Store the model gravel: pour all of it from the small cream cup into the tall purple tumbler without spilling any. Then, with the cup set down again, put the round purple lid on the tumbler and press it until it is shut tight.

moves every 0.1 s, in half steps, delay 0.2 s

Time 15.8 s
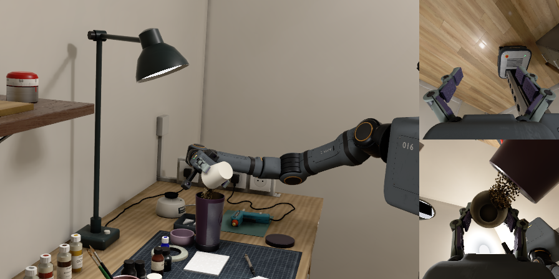C510 R507590626526500404578559522062e573597690 L623588490500600500450500586106e699507508

hold
R503498502498500499500
hold
hold
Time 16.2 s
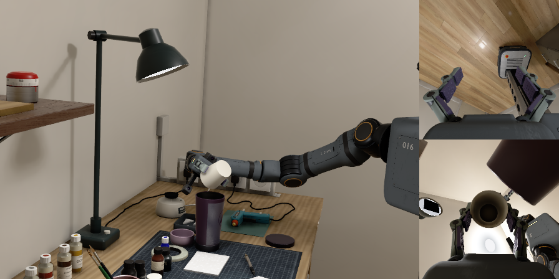C510 R506590627526493404581556518062e572598688 L623588490500600500450500586106e699507508

hold
hold
hold
R504496498
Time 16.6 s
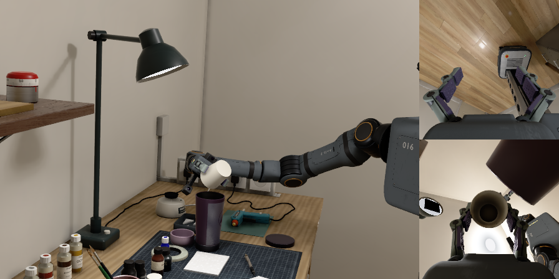C510 R506590627526493404581555518062e572598688 L623588490500600500450500586106e699507508

hold
hold
hold
R496488517509502504500
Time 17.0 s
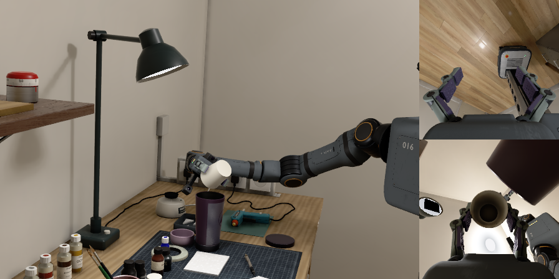C510 R506590627526493404581555518062e573598688 L623588490500600500450500586106e699507508

R490478537521502509500
R484470564536506514500
R480470582547510516500
R478478600554516516500
R474488610559518515500
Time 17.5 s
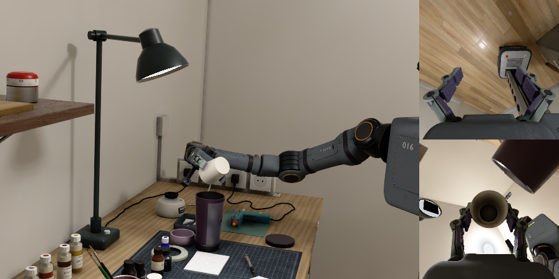C510 R505587632525504403579556523062e571593691 L623588490500600500450500586106e699507508

R475502615562522514500
R476512618562522514500
R477522619563524513500
R478530622564522511500
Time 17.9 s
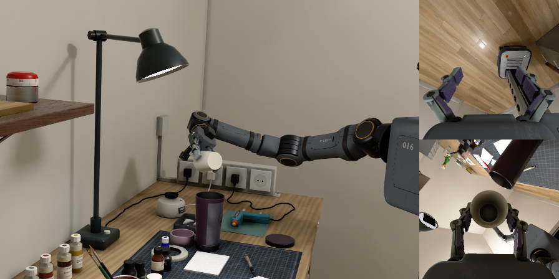C510 R500585651513539409577554534062e571581698 L623588490500600500450500586106e699507508

R478538624566522509500
R479544627564522508500
R481548628565522507500
R480554630565522507500
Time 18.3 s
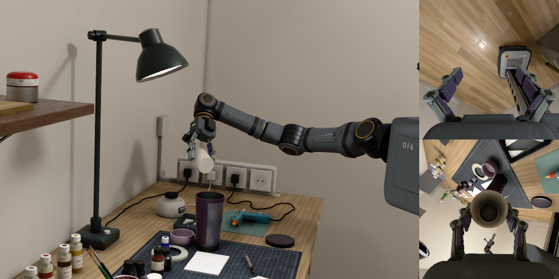C510 R495590673497572430579544543062e573574703 L623588490500600500450500586106e699507508

R480558630568520506500
R480560630568520506500
R478562629568520506500
R477564626566520505500
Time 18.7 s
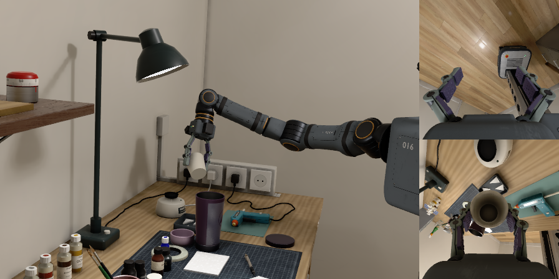C510 R491599696487592464583530546062e575571706 L623588490500600500450500586106e699507508

R478568622568520506500
R477568616567518508500
R474568610569514512500
R471568598568510513500
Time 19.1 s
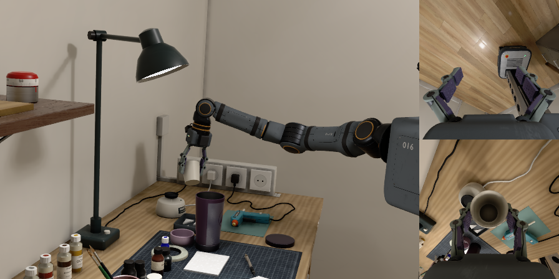C510 R486611719482598504588514545062e575574705 L623588490500600500450500586106e699507508

R471570584565504514500
R472568568558500514500
R479562546543496511500
R486552525528496509500
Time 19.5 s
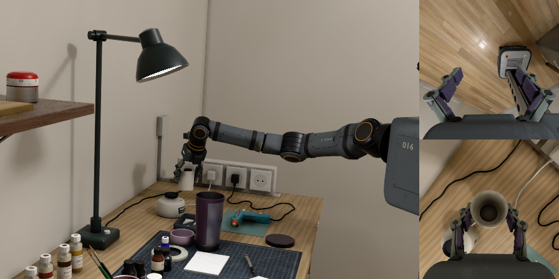C510 R481623738478587544591502541062e574581702 L623588490500600500450500586106e699507508

R495536508516496505500
R500526500
hold
R501504498500500500500
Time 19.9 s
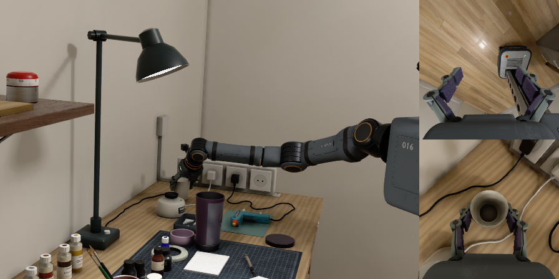C510 R478633745473575561591499542062e574588698 L623588490500600500450500586106e699507508

hold
hold
hold
R503502499500500500540
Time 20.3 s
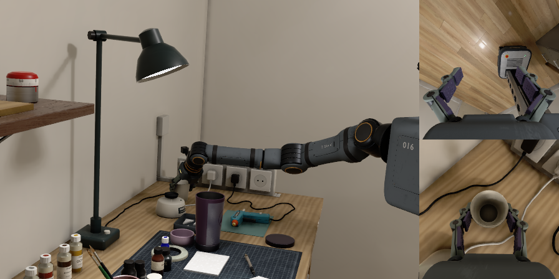C510 R478635745472574561590498543062e574589697 L623588490500600500450500586106e699507508

R503502499500500500540
R503502499500500500540
R503502499500500500540
R503496499500500500539
hold
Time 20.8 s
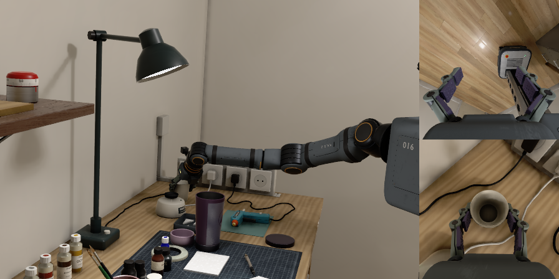C510 R478635745472574561590498543067e574590697 L623588490500600500450500586106e699507508

hold
hold
R503498499
hold
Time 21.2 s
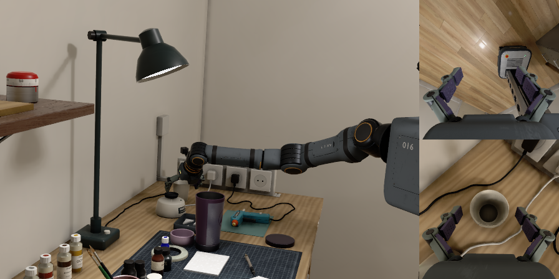C510 R478635744472574561590498543106e574589697 L623588490500600500450500586106e699507508

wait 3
R503492499 L503494499
R503482499e499488497 L503486499e498486499
R503470499e499476497 L503474499e498474499
R503460499e498462496 L504462501e499462497
R503452499e499456497 L504454501e497454501
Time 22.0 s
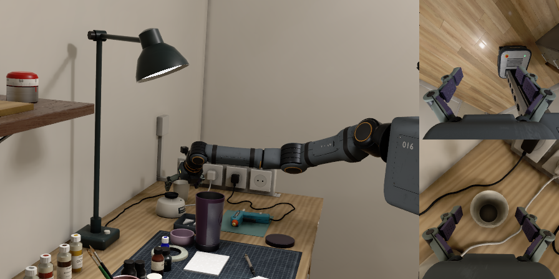C510 R478634744472574561590498543106e574589697 L623586490500600500450500586106e699507508

R503442499e498450499 L503444499e498446503
R503436499e499446502 L503438499e496442507
R503436499e499446502 L504438498e497442505
R503442499e500448500 L504444498e496446502
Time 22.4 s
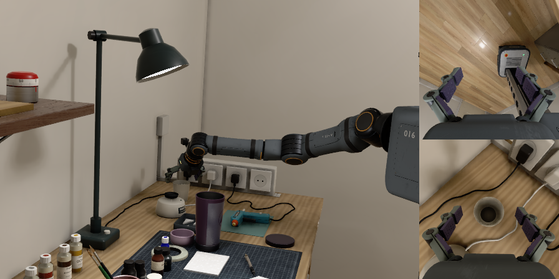C510 R478625744472574561590498543106e574581697 L623578490500600500450500586106e699499508

R503446499e498450499 L504448498e497448501
R504450498e499452497 L503454499e497450498
R504448498e499452497 L503452499e496448499
R503446499e499450497 L503450499e497448501
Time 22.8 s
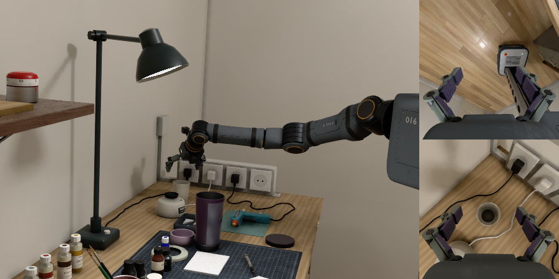C510 R478616745472574561590498543106e574572698 L623569490500600500450500586106e699489509

R503446499e498450496 L503448499e497448501
R503446499e499450497 L504448501e497448501
R504446498e498450499 L504448501e497448501
R503446499e498450499 L503448499e497448501
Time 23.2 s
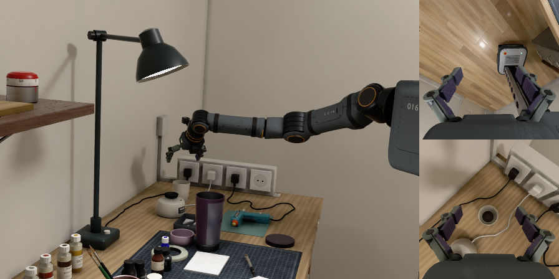C510 R478606745472574561590498543106e574563698 L623558490500600500450500586106e699480509

R504446501e498450499 L504448498e497448501
R504448501e498452496 L504452498e496450499
R503448499e499452497 L503452499e497450501
R503448499e498452496 L503450499e497450501
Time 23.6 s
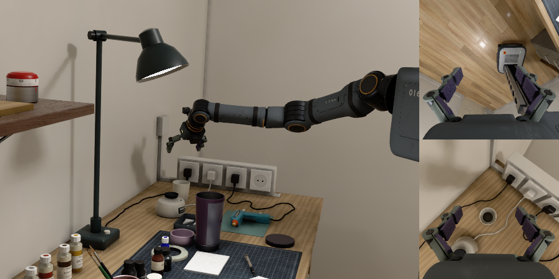C510 R478597745472574561590498543106e574553698 L623549490500600500450500586106e699471509

R504448498e498452496 L503450499e497448501
R504448498e499450497 L504448501e497448501
R504446498e499450497 L504450501e497448501
R503446499e498450496 L506448499e497448501
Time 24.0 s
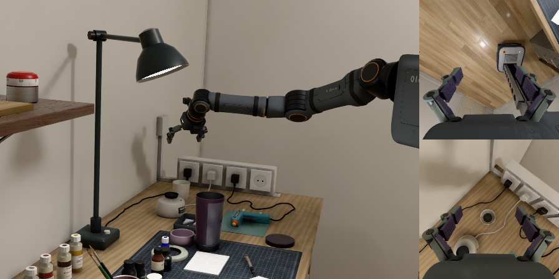C510 R478589745472574561590498543106e574545698 L623542490500600500450500586106e699462509

R504446501e498450496 L504448498e496448499
R504448501e498450496 L504450498e496448499
R503452499e498452496 L503456499e495450497
R503462499e497458493 L503464499e496456495
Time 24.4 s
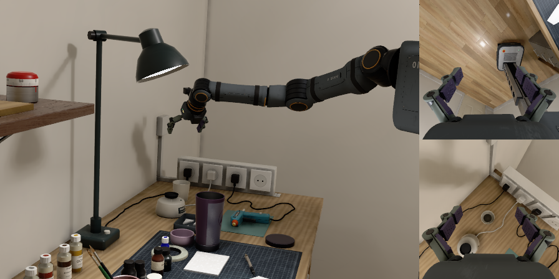C510 R478579745472574561590498543106e574535698 L623531490500600500450500586106e699453509

R504472498e497472493 L503476499e496470495
L504486498
hold
hold
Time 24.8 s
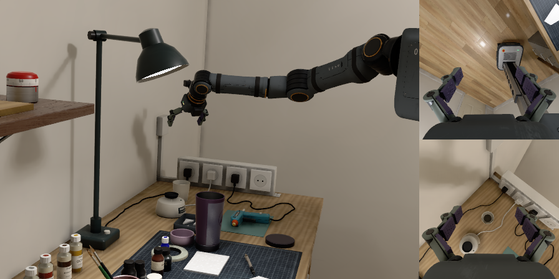C510 R478573744472574561590498543106e574528697 L623526490500600500450500586106e699445508

hold
L504498501
hold
R504496498
R512508486501500498500
R521524471502500494500
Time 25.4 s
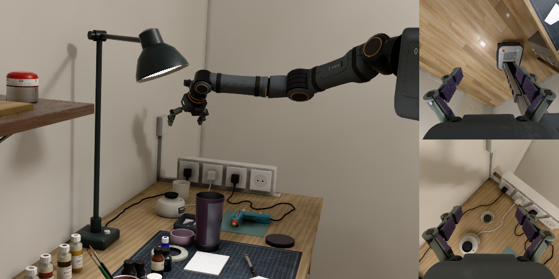C510 R478573744472574561590498543106e574527697 L623525490500600500450500586106e699445508

R534546448501498491500
R543564428498498489500
R550578409493496488500
R558584397489496488500
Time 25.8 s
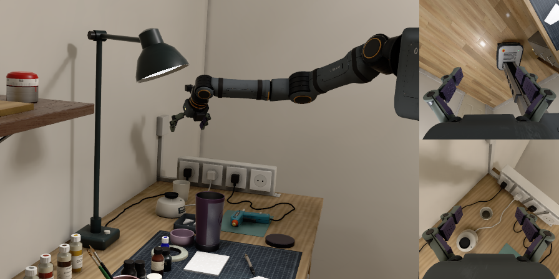C510 R481578739475574562590495543106e576529698 L623525490500600500450500586106e699445508

R564584391487496487500
R569584390484496487500
R574580391483496486500
R577578393481496485500
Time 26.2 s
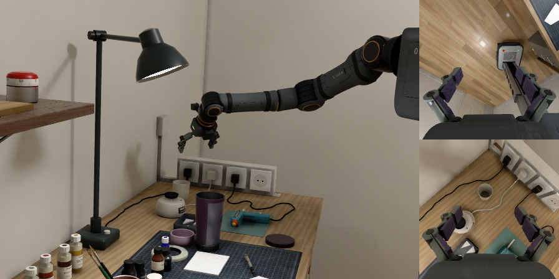C510 R491593721479579557588491546106e583536700 L623525490500600500450500586106e699445508

R583572392479496484500
R587568392478496486500
R593562394477496485500
R597558396477498485500
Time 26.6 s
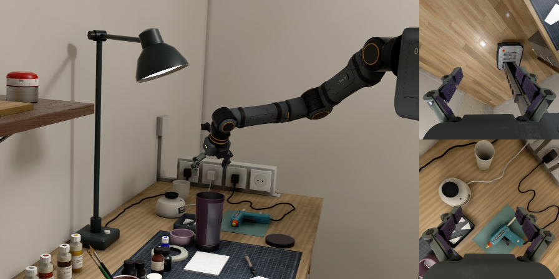C510 R503606704483586549586489549106e589542699 L623525490500600500450500586106e699445508

R602554395475498484500
R604548396474500485500
R608542396474500485500
R612536399474500485500
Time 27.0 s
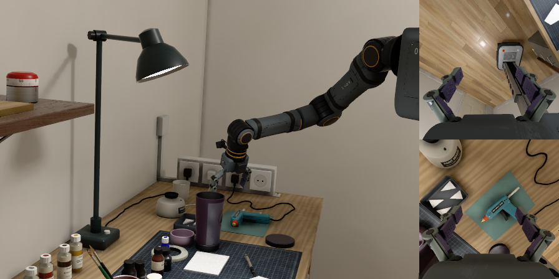C510 R522618683491593535584488553106e597547700 L623525490500600500450500586106e699445508

R614530398474500485500
R615526401471502486500
R612522406469506489500
R604520415471508493500
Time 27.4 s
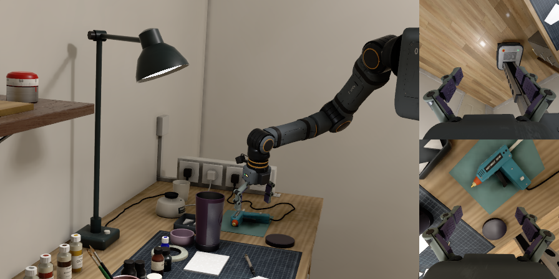C510 R542624665499598520583490554106e606552699 L623525490500600500450500586106e699445508

R580522436474508500500
R555522457480508506500
R526516479487506506500
R511508490
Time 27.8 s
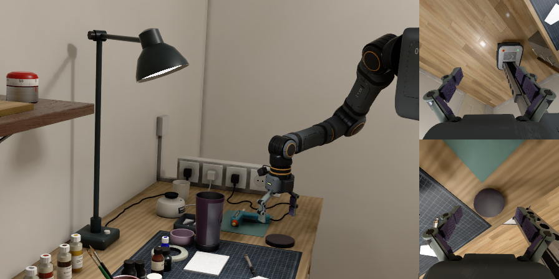C510 R558629651502600504585496552106e617554699 L623525489500600500450500586106e699445508

hold
hold
hold
hold
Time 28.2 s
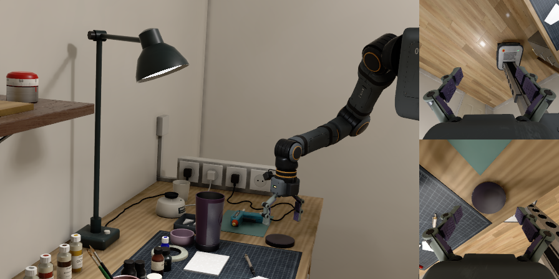C510 R561630649500600500586500550106e621554700 L623525489500600500450500586106e699445508

hold
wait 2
R499500502
hold
R499500502
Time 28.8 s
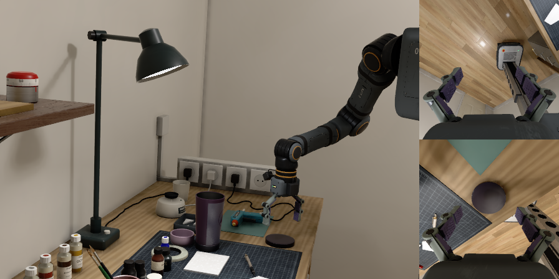C510 R561630649500600500586500550106e620554700 L623525489500600500450500586106e699445508

hold
hold
R502510501
R501524498
R501540498
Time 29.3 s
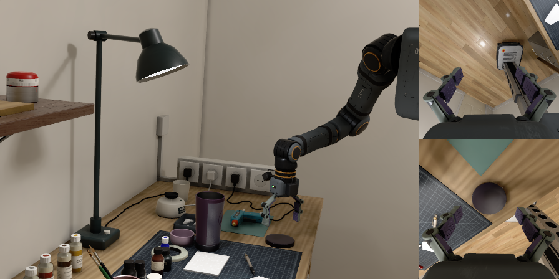C510 R560631649500600500586500550106e620554700 L623525489500600500450500586106e699445508

R501548498
R503548499
R502542501
R503532502
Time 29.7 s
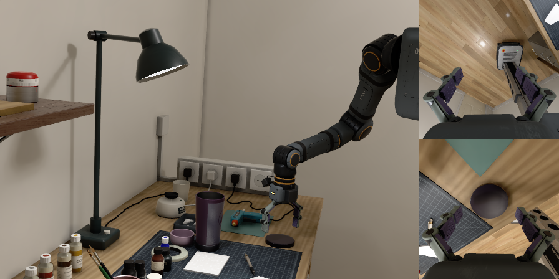C510 R560637649500600500586500550106e623558695 L623525489500600500450500586106e699445508

R502524501
hold
hold
hold
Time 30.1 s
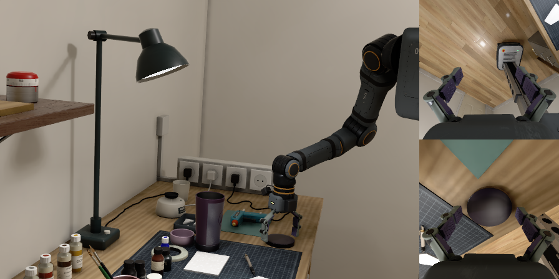C510 R560643649500600500586500550106e625561691 L623525489500600500450500586106e699445508

R502498501499500502460
R501498503500500500460
R501498503500500500460
hold
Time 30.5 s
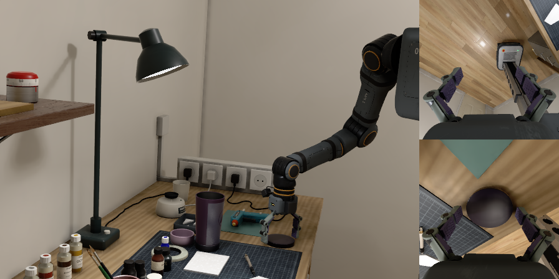C510 R560644648500600500586500550106e625561691 L623525489500600500450500586106e699445508

R500500500500500500460
R502500501500500500490
R502500501500500500490
R502500501500500500490
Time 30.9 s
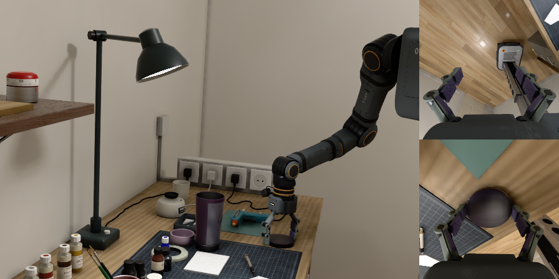C510 R560644649500600500586500550091e625561691 L623525489500600500450500586106e699445508

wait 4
R502482501500498500500
R500462500500496500500
R497432501499486502500
R496412499500478500500
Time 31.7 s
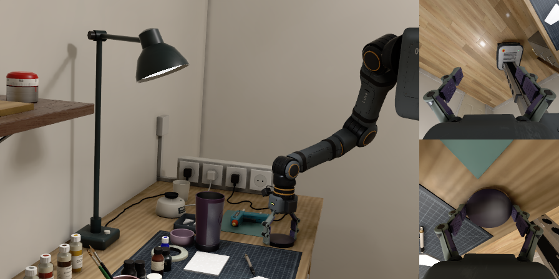C510 R560643649500600500586500551090e625561691 L623525489500600500450500586106e699445508

R491396496502468501500
R486386493503464502500
R476384489505460503500
R465384487505460503500
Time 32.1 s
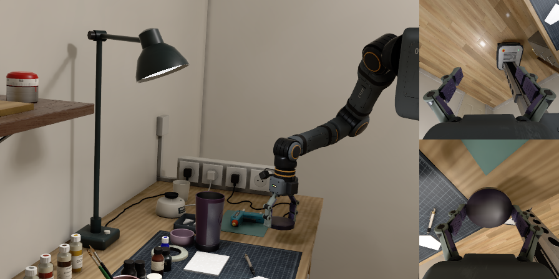C510 R559627648499600501578501563090e620554700 L623525490500600500450500586106e699445508

R454392482506460506500
R445402481506458506500
R435416474506458509500
R426428471506458509500
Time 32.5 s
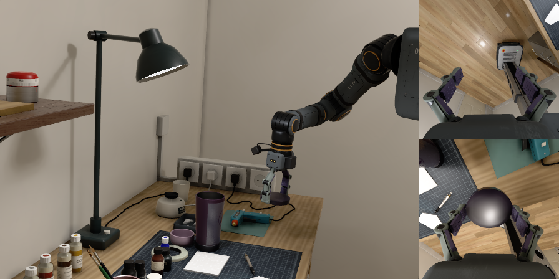C510 R552607645495600503560500580090e607544707 L623525489500600500450500586106e699445508

R417442467505458510500
R409454464503458509500
R401468461503458509500
R399480458502460508500
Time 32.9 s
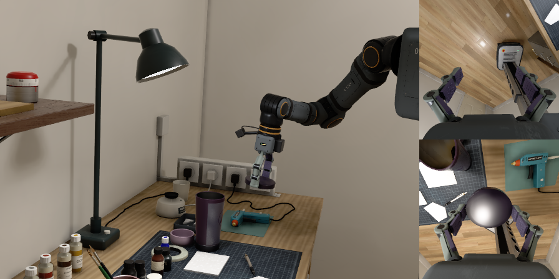C510 R539595640489599504537500593090e599549699 L623525490500600500450500586106e699445508

R405492459502462508500
R416500464500466507500
R432504472500472507500
R448504480499480504500
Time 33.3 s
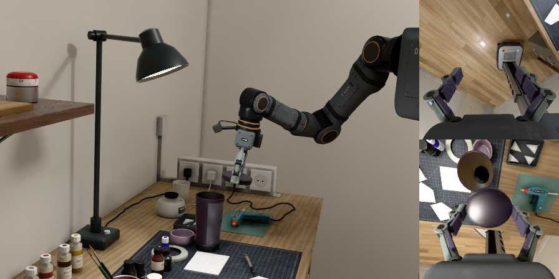C510 R523592634485599502516500599090e593558681 L623525489500600500450500586106e699445508

R465502487501486503500
R479502491499492502500
R489500495
R497498498499498502500
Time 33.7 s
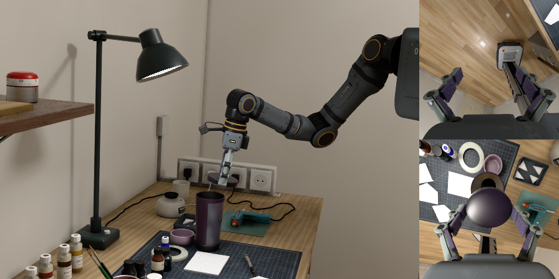C510 R512593629483599500502500600090e588560671 L623525489500600500450500586106e699445508

hold
R502498501
hold
hold
hold
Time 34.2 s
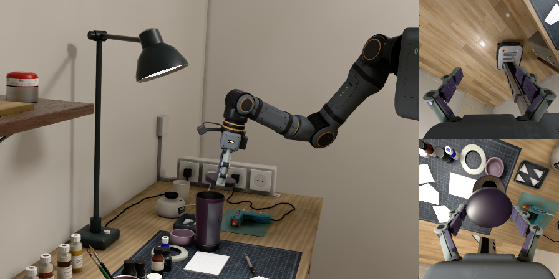C510 R511593628482598500500500600090e587560670 L623525489500600500450500586106e699445508

R493512500
R484526502
R483538501
R487540501
R492536502502500501500
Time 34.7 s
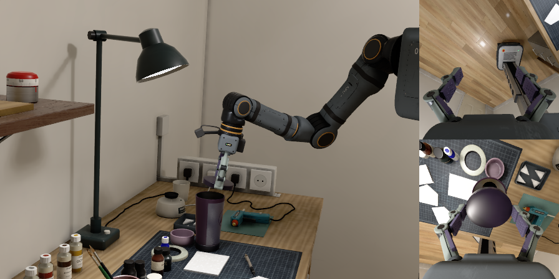C510 R510595628483599500500500600090e587560669 L623525489500600500450500586106e699445508

R492526502
R490512501
R487504501
R486500500
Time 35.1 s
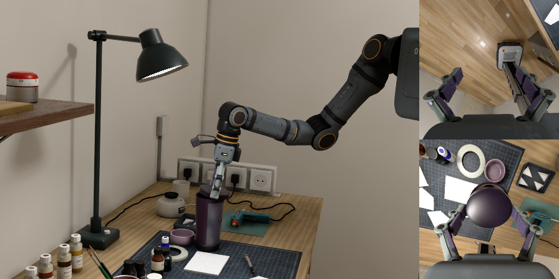C510 R507602628483599500500500600090e588561666 L623525489500600500450500586106e699445508

R487500501498500499500
R490502501498500492500
R496504502499500483500
R499506502500500478500
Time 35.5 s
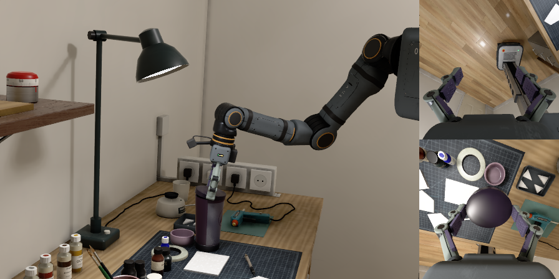C510 R504603628483599500500500600090e586560665 L623525489500600500450500586106e699445508

R502506501500500478500
R503506499501500484500
R504504501500500488500
hold
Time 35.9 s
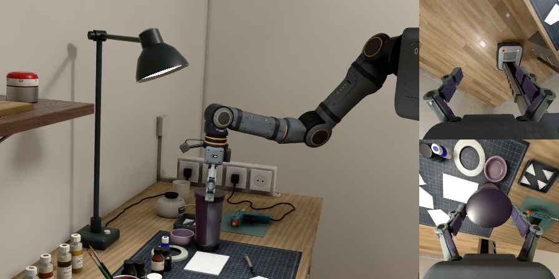C510 R504604628496600500500500600090e581558661 L623525489500600500450500586106e699445508

hold
hold
R502502501
R502508501
R502514501
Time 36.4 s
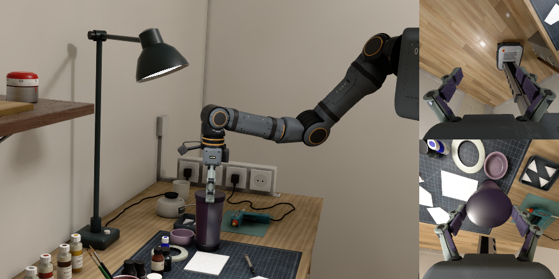C510 R504605628500600500500500600090e579556659 L623525489500600500450500586106e699445508

R502514501
R502518501
R502520501
hold
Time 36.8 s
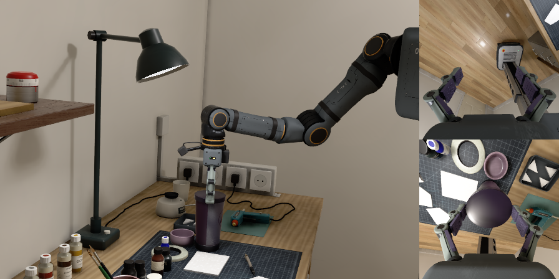C510 R504606628499600500500500600090e579556659 L623525489500600500450500586106e699445508

hold
R502516501
hold
hold
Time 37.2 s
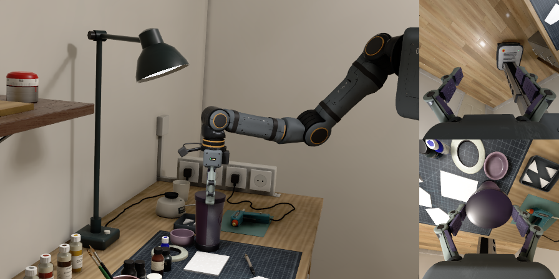C510 R504606628499600500499500600091e579557659 L623525489500600500450500586106e699445508

hold
R502506501
R502500501
R502494501
R502490501
R503488502
